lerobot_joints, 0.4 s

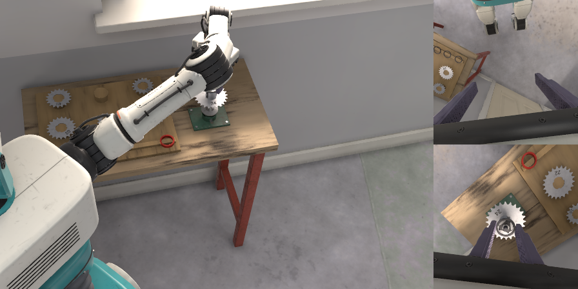R joints 42 124 -81 74 -54 68 -150, 97 -749 156, 0 0 -100, 100 10 0, 42. L joints 141 3 -106 79 -38 91 -111, 371 -37 394, 0 0 -100, 0 100 0, 128. Torso joints 332. Camera -546 211 1403, 32 -51 -80, -79 -61 7
{"right_j1.pos": 41.7, "right_j2.pos": 124.2, "right_j3.pos": -81.1, "right_j4.pos": 74.3, "right_j5.pos": -54.4, "right_j6.pos": 68.0, "right_j7.pos": -150.5, "right_grip.pos": 33, "left_j1.pos": 140.8, "left_j2.pos": 3.0, "left_j3.pos": -106.1, "left_j4.pos": 79.1, "left_j5.pos": -38.3, "left_j6.pos": 90.7, "left_j7.pos": -111.1, "left_grip.pos": 100, "t1.pos": 331.9}

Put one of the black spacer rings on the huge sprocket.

{"right_j1.pos": 41.9, "right_j2.pos": 124.0, "right_j3.pos": -81.6, "right_j4.pos": 74.6, "right_j5.pos": -54.4, "right_j6.pos": 67.5, "right_j7.pos": -150.3, "right_grip.pos": 22, "left_j1.pos": 140.8, "left_j2.pos": 3.0, "left_j3.pos": -106.1, "left_j4.pos": 79.1, "left_j5.pos": -38.3, "left_j6.pos": 90.7, "left_j7.pos": -111.1, "left_grip.pos": 100, "t1.pos": 331.9}
